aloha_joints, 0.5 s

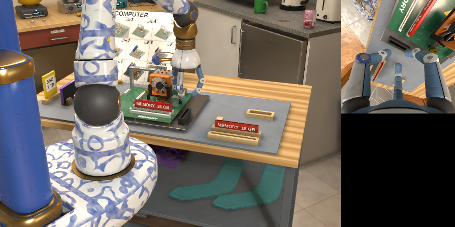R joints -43 17 -42 117 15 51 -28, 440 49 117, 0 1 -100, 93 37 0, 36, tips 0 -26 146, 22 13 146, -22 13 147. Torso joints 567. Base. Camera -520 -761 638, 67 61 -43, 67 -74 -2
[-0.759, 0.291, -0.728, 2.039, 0.255, 0.897, -0.487, 0.25, 0.000, -0.026, 0.146, 0.022, 0.013, 0.146, -0.022, 0.013, 0.147, 0.567, 0.000, 0.000, 0.000]

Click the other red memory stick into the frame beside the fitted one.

[-0.410, 0.453, -0.761, 1.868, 0.365, 0.971, -0.889, 0.25, 0.000, -0.026, 0.146, 0.022, 0.013, 0.146, -0.022, 0.013, 0.146, 0.568, 0.000, 0.000, 0.000]
